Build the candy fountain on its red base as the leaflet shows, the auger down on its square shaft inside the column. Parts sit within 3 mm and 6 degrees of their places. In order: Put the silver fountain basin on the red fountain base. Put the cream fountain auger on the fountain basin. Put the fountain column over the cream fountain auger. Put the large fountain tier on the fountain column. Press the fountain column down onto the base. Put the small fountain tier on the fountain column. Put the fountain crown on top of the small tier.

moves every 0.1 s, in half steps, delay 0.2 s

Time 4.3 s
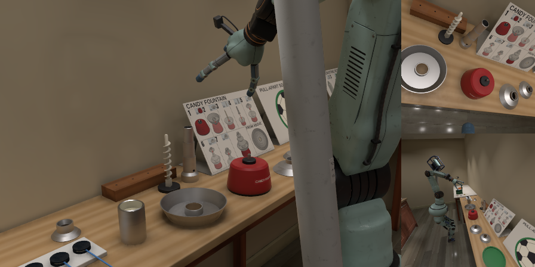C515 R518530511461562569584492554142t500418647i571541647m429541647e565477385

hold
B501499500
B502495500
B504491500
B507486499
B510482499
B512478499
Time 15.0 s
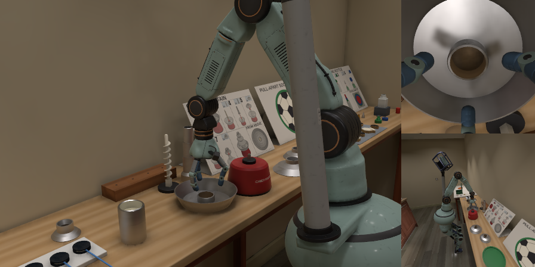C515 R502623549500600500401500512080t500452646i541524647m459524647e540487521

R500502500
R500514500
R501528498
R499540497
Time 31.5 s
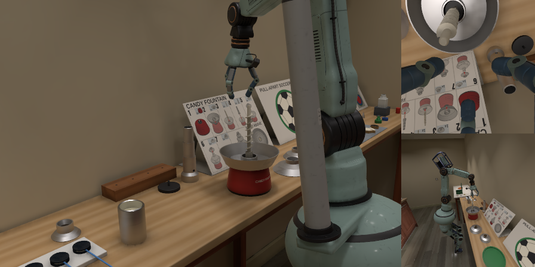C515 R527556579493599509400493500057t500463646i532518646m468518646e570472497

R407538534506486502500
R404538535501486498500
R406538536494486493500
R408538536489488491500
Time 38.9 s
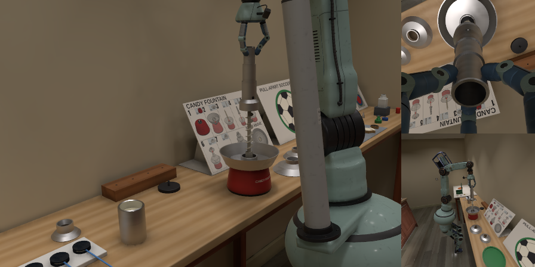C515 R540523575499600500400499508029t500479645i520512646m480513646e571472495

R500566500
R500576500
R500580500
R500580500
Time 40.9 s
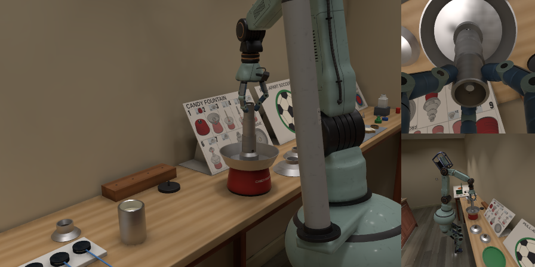C515 R540568575499600500400499508029t500479645i520512646m480512646e569472500

hold
Rt500516493i478488488m522488488
R500500500t500500501i499500500m501500500
Rt500498500i501501500m498501500
R500496500t500497499i503502500m497502500
R498482499t500489499i508505500m491504500
R500464500t500477500i517510500m482509500
R507442505502502501500t500482501i514507500m486507500
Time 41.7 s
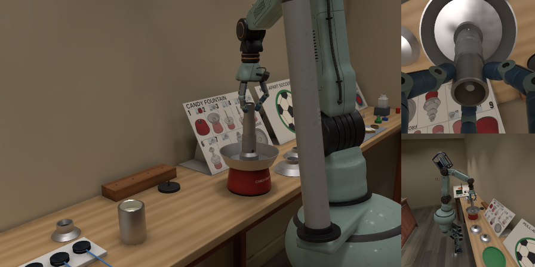C515 R540568575499600500400499508035t500476646i523514646m477514646e569472499

R517430516504504502500t500491501i508504500m492504500
R537454540510512502500m498501500
R560490563514520504500
R570514574515522505500
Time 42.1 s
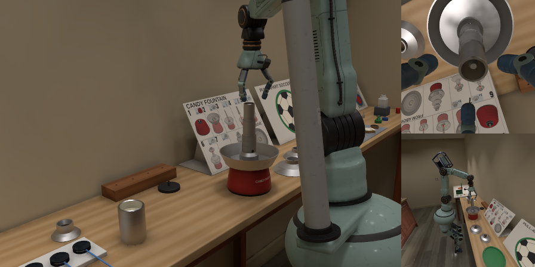C515 R542556577498600502400498510071t500456646i537522646m462522646e571472496

R574524576514522502500
R577526575508524501500
R577528573500524500500
R578532571492524499500
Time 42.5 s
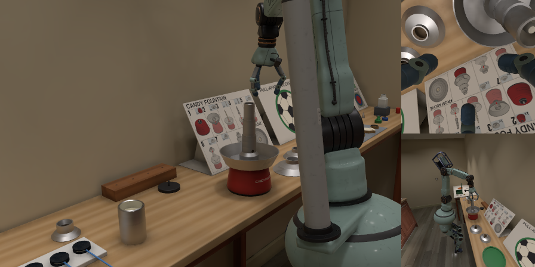C515 R556557592496599513403493525071t500456647i538522646m462522646e569473501

R577538568486524496500
R567556557485520495500
R553576545486516496500
R534592528492510499500
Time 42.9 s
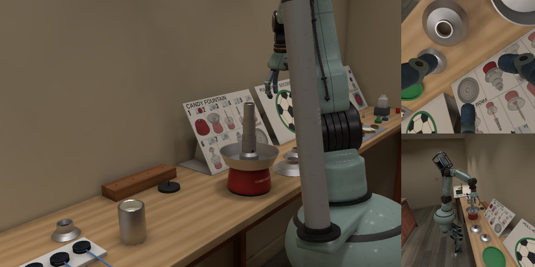C515 R573563608498600507409495542071t500456647i538522646m462522646e570477520

R518604514496506498500
R507608505
R500608500
R500608500
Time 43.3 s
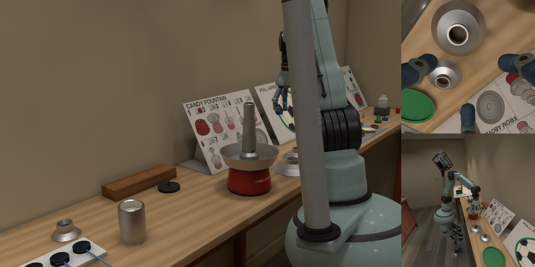C515 R581583615500600499413500550071t500456647i538522646m462522646e573484536

R500606500502500501500
R498598499
R498584499
R500560500
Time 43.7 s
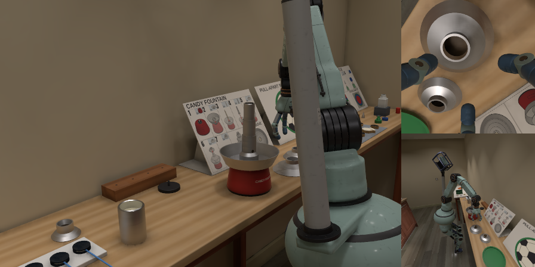C515 R581607615500600500414500550071t500456647i538522646m462522646e573491547

R500540500
R500518500
hold
hold
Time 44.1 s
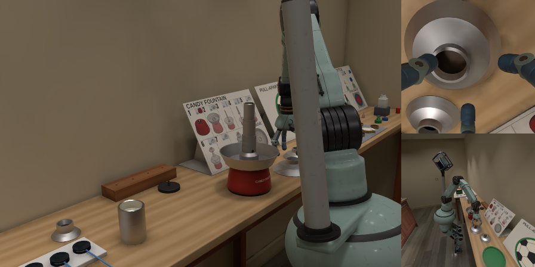C515 R581621615500600500414500550071t500456647i538522646m462522646e573497554

hold
R500500500
R507502499
R519504497
R526510496
R528520497
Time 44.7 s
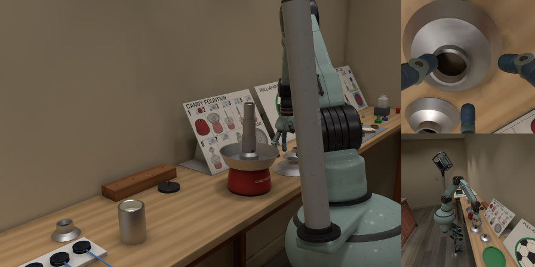C515 R582622615500600500414500550071t500456647i538522646m462522646e573498554

R520524498
R509524500
R502518501
R500508500
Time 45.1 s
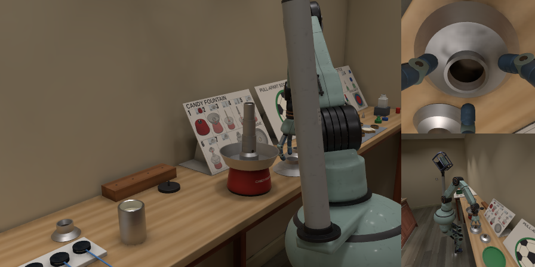C515 R587625614500600500414500550071t500456647i538522646m462522646e576499556

hold
R500500500
hold
Rt500505500i496498500m504498500
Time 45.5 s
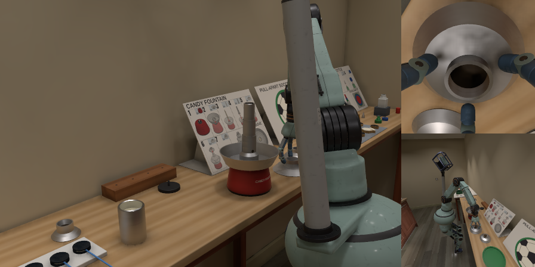C515 R587628614500600500414500550071t500456647i538522646m462522646e576500557

hold
Rt500505500i496498500m504498500
Rt500505500i496498500m504498500
Rt500505500i496498500m504498500
Rt500506500i496497500m504498500
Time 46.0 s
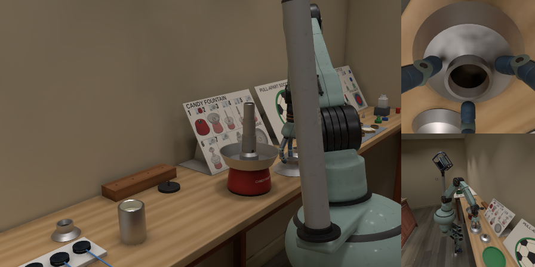C515 R587628614500600500414500550062t500461647i534520646m466520646e576501557

Rt500506500i496497500m504498500
Rt500506500i496497500m504498500
Rt500501500i496498500m504498500
Rt500502499i499500500m500499500
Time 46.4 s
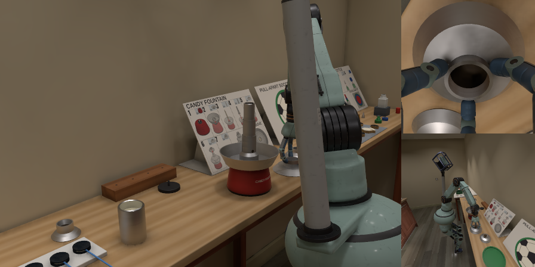C515 R587628614500600500414500550050t500468647i529517646m471517646e576500557

Rt500515495i483490494m516490494
Rt500528487i468482482m531482483
Rt500535481i459476471m541477472
hold
R500490500
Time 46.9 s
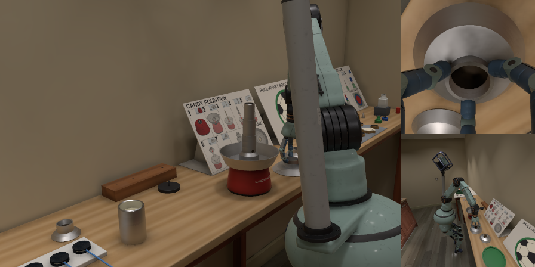C515 R587628614500600500414500550045t500472646i527516646m472516646e576501557

R500474500
R500452500t500532483
R500428500
R500410500
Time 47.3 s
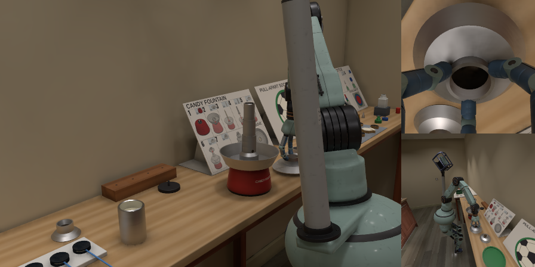C515 R587624614500600500414500550044t500473645i527516646m473516646e576499556

R500400500
R500396500
R501394498
R500392500
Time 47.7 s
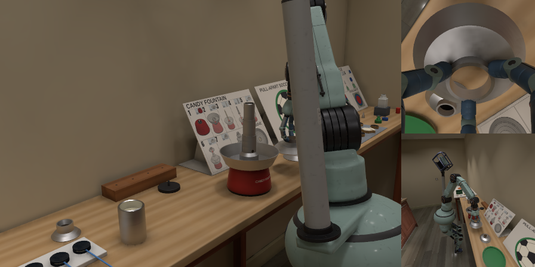C515 R587604614500600501414500550044t500473645i527516646m473516646e575491546

R500394500
R500394500
R500396500
R499396497
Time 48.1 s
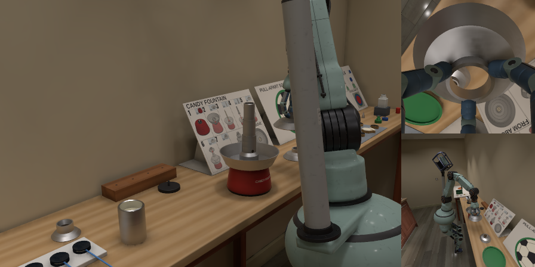C515 R587580614500600501414500550044t500473645i527516646m473516646e575484536

R495394496500498500500
R482402486504494500500
R463414469509490500500
R445436450515486500500
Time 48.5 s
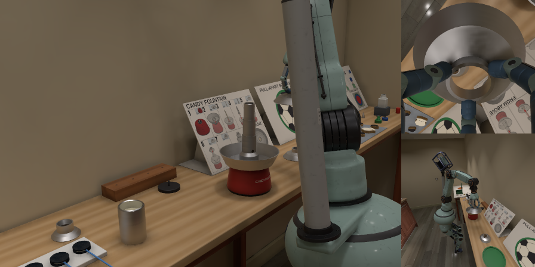C515 R586557613500600501413499549044t500473645i527516646m473516646e574480529

R429464437519480502500
R424484430515478500500
R424492428509478500500
R425496426504478500500
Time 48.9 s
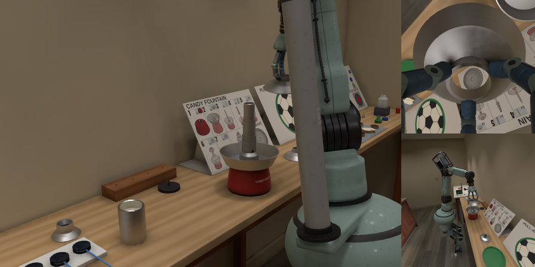C515 R573546602499599513408494538044t500473645i527516646m473516646e570474510

R428498425496480500500
R429496423487480499500
R429496422482480497500
R433502428482480497500
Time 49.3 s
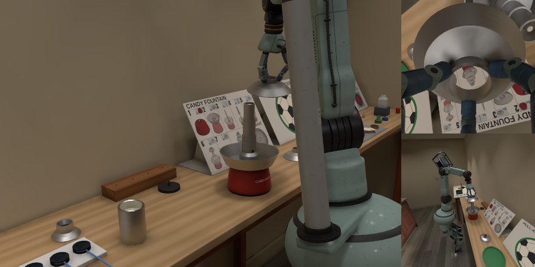C515 R557545585498599514403495522044t500473645i527516646m473516646e571472492

R443510436484484497500
R461518455486488498500
R482524481
R493522495t500531484m541478472
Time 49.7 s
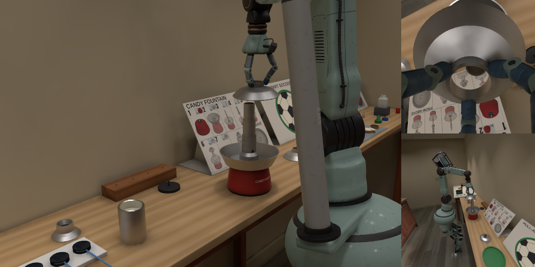C515 R544546569500600503400500509044t500473645i527516646m473516646e574471487

R498512499
R500502500499500502500
hold
hold
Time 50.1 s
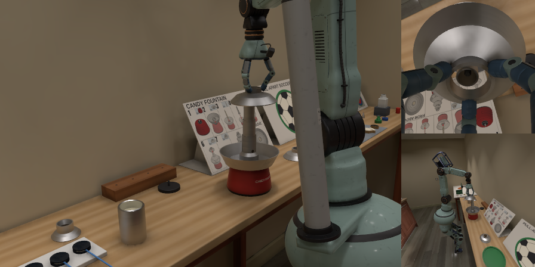C515 R543550568500600500400500508044t500473646i527516646m473517646e574471488

R496508514
R493518527
R489530535499500502500
R489542535
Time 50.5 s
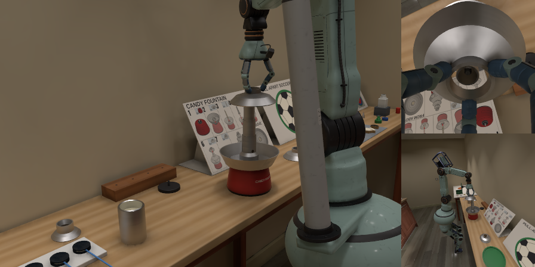C515 R542551569500600500400500508044t500473646i527516646m474517646e573471489

R493552521i459477471m540477472
R498556506
R501552498
R501546498
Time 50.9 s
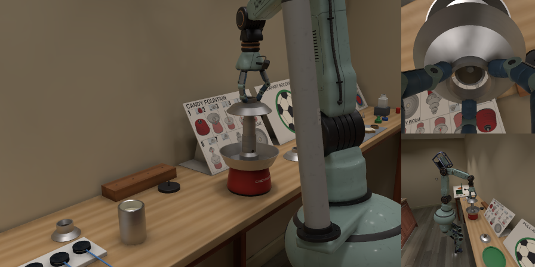C515 R540561575499600500400499508044t500473646i527516646m473517646e570472497

R500540500
R500534500
R501532498
R500534500
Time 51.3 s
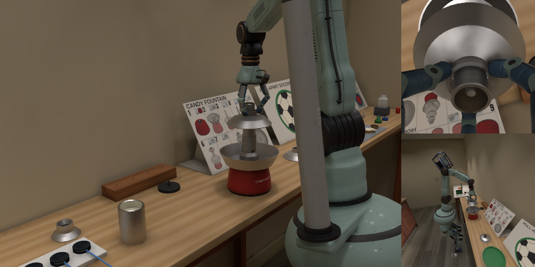C515 R541571575499600500400499508044t500473646i527516646m473517646e569473501

R500540500
R500546500
R500540500
R500530500
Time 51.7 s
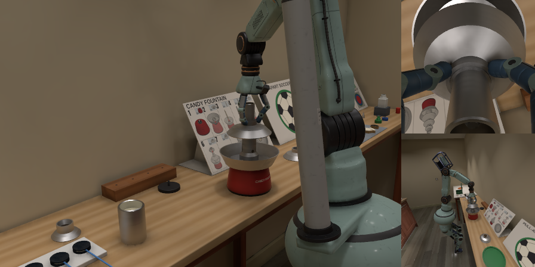C515 R541580575499600500400499508044t500473646i527516646m473517646e567473504

R501522498
R500518500i458478470
R500510500
hold
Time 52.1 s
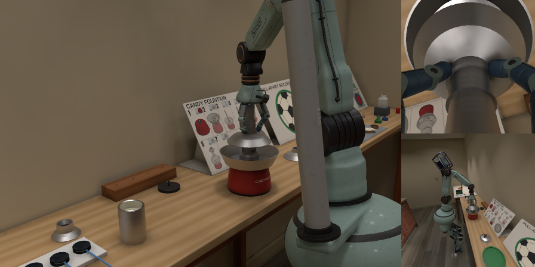C515 R541586575499600500400499508044t500473646i527516646m473517646e566474508

hold
Rt500516494i476487489m523487489
R500500500t500501500i500500501m501500500
Rt500498500i502501500m499501500
R500496500t500496500i503502500m497502500
R500482500t500489500i508504500m492505500
R500464500t500488500i509505500m491505500
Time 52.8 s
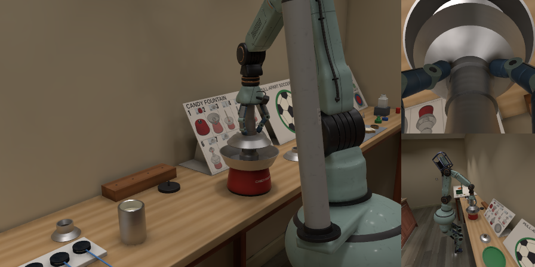C515 R541587575499600500400499508049t500470646i529518647m471517646e566474508

R500440500i505502500m495502500
R500420500t500497500
R506408507502502501500
R514406519504504502500
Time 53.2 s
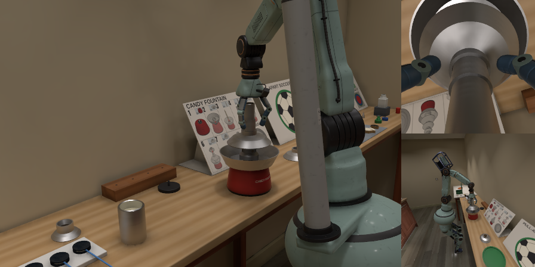C515 R541579575499600500400499508068t500458646i537522647m463522646e567473504

R532442542510508502500
R549484567516514503500
R556522577518516503500
R559548580519514502500
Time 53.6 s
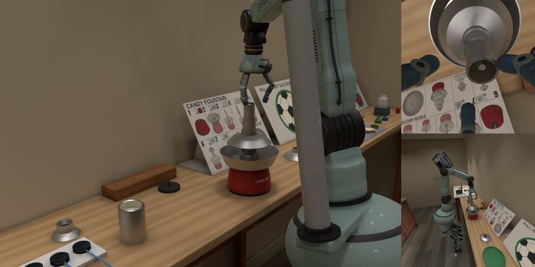C515 R544561580498600505401497511069t500458646i537522647m463521646e570472498

R561572585520516500500i489494502
R495502502498500499500t500496500m497502500
R497502507498500499500i465476509
Ri469478502
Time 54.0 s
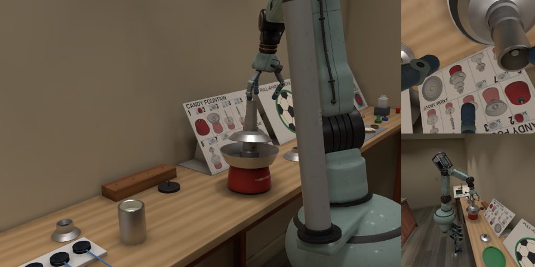C515 R554562595489598514403486521093t500458646i566542638m463521646e569473506

Ri494496500
Ri505503500
Ri508505500
hold
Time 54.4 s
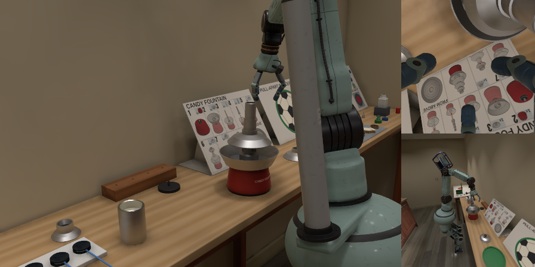C515 R554562596488599512403486521069t500454646i531517646m461523646e569474506

Ri503502500
hold
hold
hold
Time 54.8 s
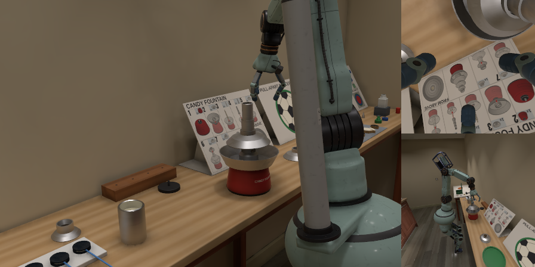C515 R554562596489599513403487521075t500454646i539522646m461523646e569473505

hold
hold
hold
hold
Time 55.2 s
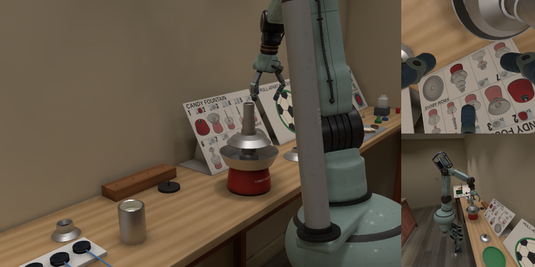C515 R554562596490599513403487521076t500454646i540523646m461523646e569473505

hold
hold
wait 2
R510510511503502499500t500501500
R522520525504504500500t500509499i488493498m512493498
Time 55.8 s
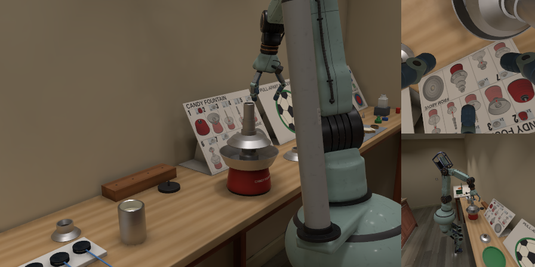C515 R554562596490599513403487521076t500454646i540523646m461523646e569473505

R535530541506508501500t500504500i496498500m504498500
R546540555509512500500t500513498i484491497m515491497
R555548565508516497500t500499501i503501501m497501501
R561552570508516497500
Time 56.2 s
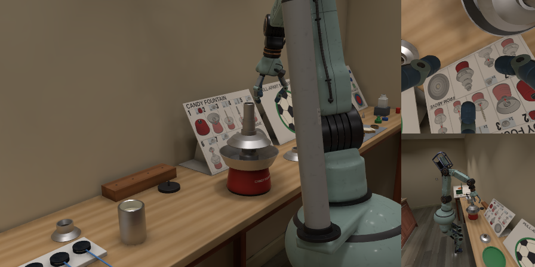C515 R558566601490598516404486524062t500460646i533519646m467519646e569474510

R563552571507516499500
R561554570505516498500
R561554575502516496500i501501500m499501500
R561552575497518497500
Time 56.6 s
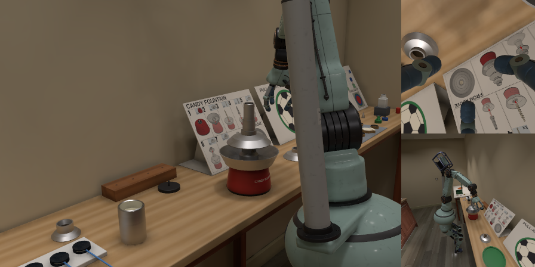C515 R571577616493597522407486534064t500459647i535520647m465520646e571479524

R561554575493518497500
R561554575488516497500
R562556573484516497500
R561560570482516497500
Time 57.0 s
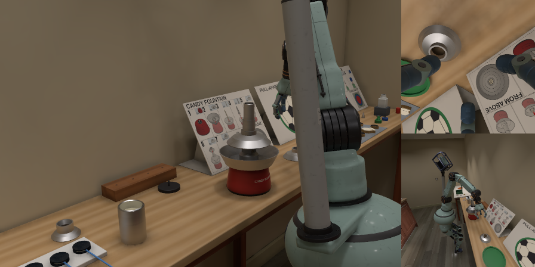C515 R584588633498598519412489546066t500459647i536520647m464521646e575489543

R552572562484514497500
R539584550487512499500
R526588531494508499500
R514582517498504499500
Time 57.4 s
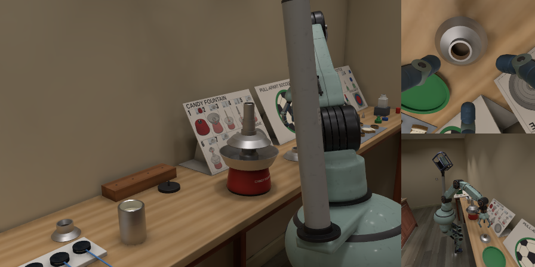C515 R597602647501600506418498557066t500459647i536521647m464521646e582509564

R506560507
R501540503
R498520499500500500500
hold
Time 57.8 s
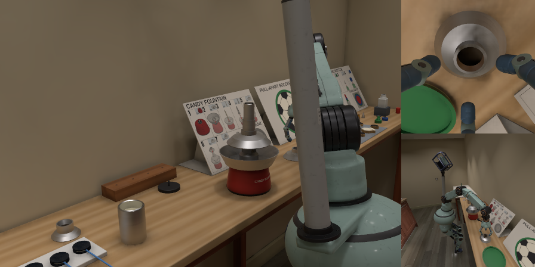C515 R601619652501600502420500560066t500459647i536521647m464521646e586523573

hold
hold
R499516497
R496532494
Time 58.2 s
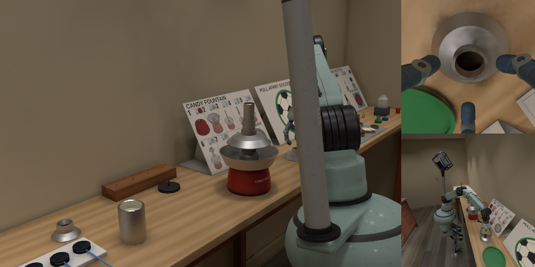C515 R601622652501600501420500560066t500459647i536521647m464521646e585524573

R498536495
R499530497
R500518500
hold
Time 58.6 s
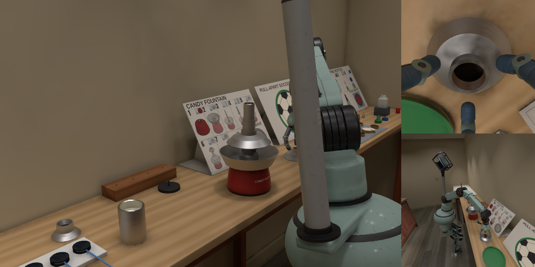C515 R600628651501600501420500560066t500459647i536521647m464521646e585525574

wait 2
Rt500505500i496498500m504498500
hold
Rt500505500i496498500m504498500
Rt500505500i495498500m504498500
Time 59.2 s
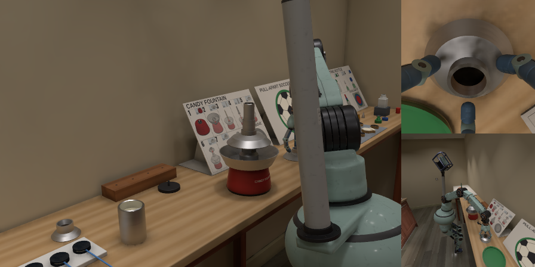C515 R600629651501600502420500560065t500460647i535520647m465520646e585527575

Rt500505500i495497500m504498500
Rt500505500i496497500m504497500
Rt500505500i496497500m504497500
Rt500505500i496497500m504498500
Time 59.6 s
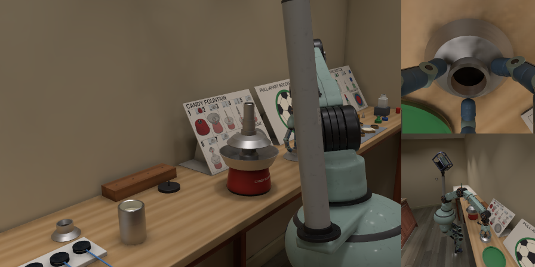C515 R600629651501600502420500560052t500467647i530517647m470518646e585527575

Rt500505500i495498500m504498500
Rt500500499i499500500m504498500
Rt500513495i484491493m515491494
Rt500526487i469482481m530482482
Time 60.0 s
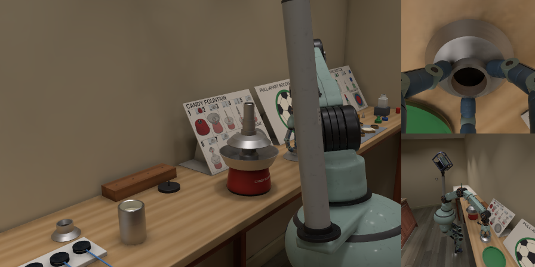C515 R600629651501600502420500560043t500472647i526515647m474515647e585527574

Rt500535480i459476469m540477470
Rt500533481i460477470
R500492500m539478471
R500478500t500532482
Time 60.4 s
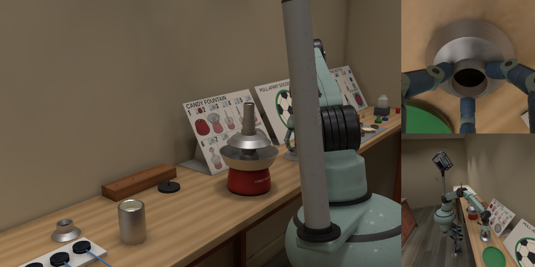C515 R600629651501600502420500560038t500475645i524514646m475514646e585527575

R501456498504500500500i461476471
R499434497510500498500
R499422497516500498500
R499418497523500497500
